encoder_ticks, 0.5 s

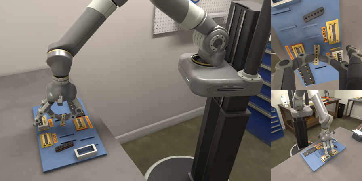R joints -7 48 5 87 -19 47 2, 686 118 940, 7 1 -100, 100 2 7, 10, tips 0 -19 158, 30 101 174, 0 15 160, -30 101 174. Torso joints 855. Base. Camera 514 966 1566, -13 -85 -51, -99 12 4
1967,2599,2110,3041,1829,2586,2071,10,0,-19,158,30,101,174,0,15,160,-30,101,174,855,0,0,2048

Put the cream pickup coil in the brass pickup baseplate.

1856,2583,1968,3075,1941,2586,2499,0,0,-16,157,30,101,174,0,10,158,-30,100,174,855,0,0,2048
